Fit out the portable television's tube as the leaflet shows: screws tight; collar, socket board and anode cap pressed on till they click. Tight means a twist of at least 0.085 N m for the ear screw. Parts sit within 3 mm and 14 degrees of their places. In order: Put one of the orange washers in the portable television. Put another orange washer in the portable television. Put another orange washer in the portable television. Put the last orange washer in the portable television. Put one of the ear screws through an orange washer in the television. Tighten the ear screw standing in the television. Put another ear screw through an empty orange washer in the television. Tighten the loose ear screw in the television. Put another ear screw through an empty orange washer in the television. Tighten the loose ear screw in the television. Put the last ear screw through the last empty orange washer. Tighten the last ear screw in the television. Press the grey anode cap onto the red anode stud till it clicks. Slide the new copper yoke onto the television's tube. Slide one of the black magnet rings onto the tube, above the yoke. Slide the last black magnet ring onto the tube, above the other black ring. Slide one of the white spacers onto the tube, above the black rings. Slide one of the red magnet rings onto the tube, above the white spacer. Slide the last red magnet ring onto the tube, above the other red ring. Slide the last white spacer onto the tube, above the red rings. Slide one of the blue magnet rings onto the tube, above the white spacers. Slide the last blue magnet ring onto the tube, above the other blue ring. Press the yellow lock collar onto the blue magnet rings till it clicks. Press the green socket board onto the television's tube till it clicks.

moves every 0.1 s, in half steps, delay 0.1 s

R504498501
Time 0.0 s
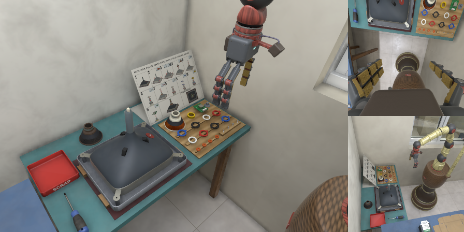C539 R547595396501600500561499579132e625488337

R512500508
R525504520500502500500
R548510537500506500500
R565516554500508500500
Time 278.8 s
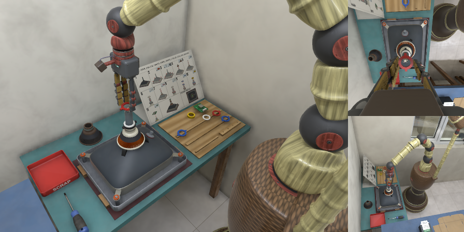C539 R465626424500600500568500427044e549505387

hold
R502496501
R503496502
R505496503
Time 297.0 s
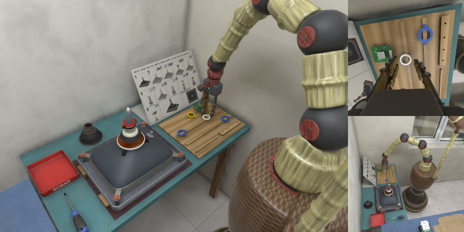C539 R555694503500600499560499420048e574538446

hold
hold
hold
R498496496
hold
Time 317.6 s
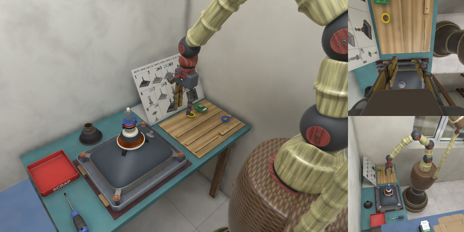C539 R522660465499600499567500426053e566511412

R590538556
R589536558
R589536558
R588538555
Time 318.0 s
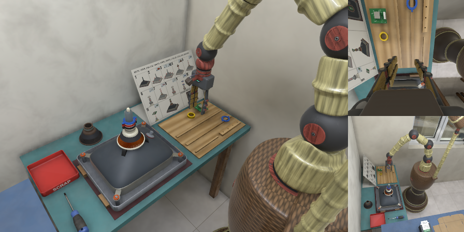C539 R540668476499600499567500426053e572516422

R588538555
R588536555
R590536556
R587536556
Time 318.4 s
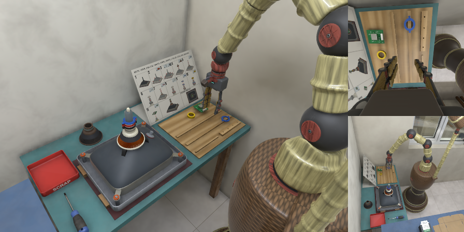C539 R559677487499600499567500426053e580522432

R587538556
R582540553
R569544541
R546546529
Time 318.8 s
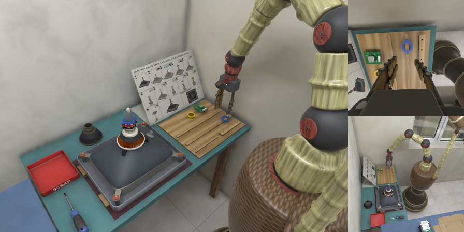C539 R576685499499600499567500426053e588530442

R522540515
R507528504
R499512497
R499502497
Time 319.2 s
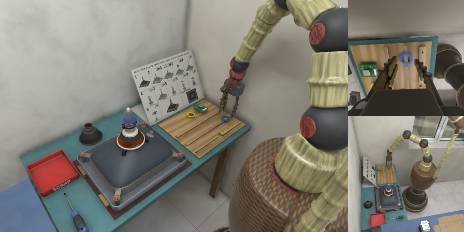C539 R580693502500600499567500426053e589535446

hold
hold
hold
R499496497
R498496496
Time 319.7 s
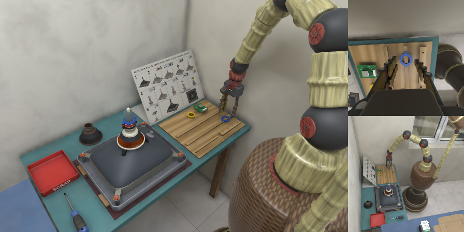C539 R580694502500600500567500426053e589535446

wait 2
R499496497
hold
R499498497
R501514498
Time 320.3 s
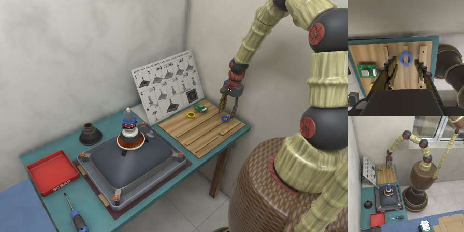C539 R580694501500600500567500426053e589535446

R501532498
R502536497
R501526498
R501510498
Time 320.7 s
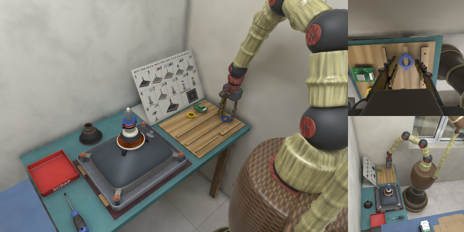C539 R580701502500600499567500426053e589540449

R501502496
hold
R501496498500500500482
hold
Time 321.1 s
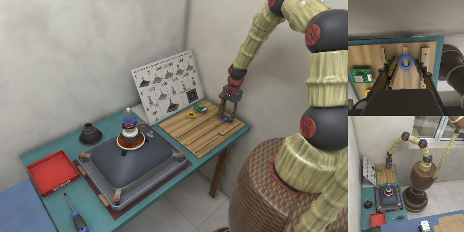C539 R580701501500600500567500426053e589541449

hold
hold
hold
hold
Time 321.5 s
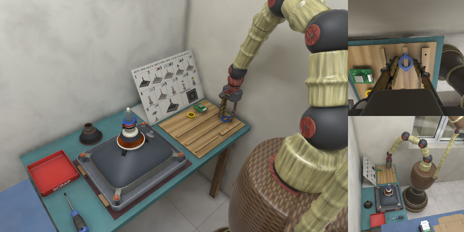C539 R580701502500600499567500426045e589541449

hold
hold
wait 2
R498478496
R493456493
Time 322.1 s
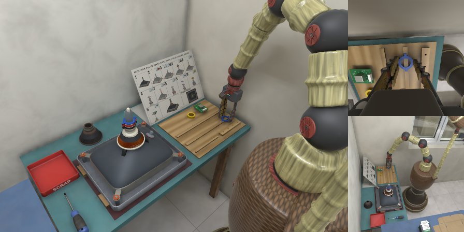C539 R580701501500600499567500426044e589540449

R471434478
R448428460
R428430449
R420438444
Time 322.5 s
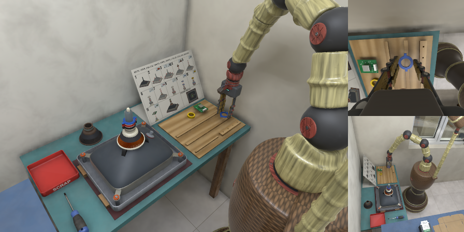C539 R573688497500600500567500426044e584529439

R418442442
R418442442
R418440442
R418442440
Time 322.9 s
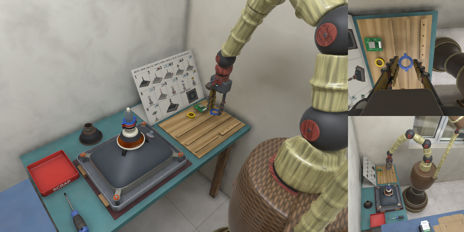C539 R554675484500600501567500426044e576519428

R418442440
R417442441
R415440443
R417440441
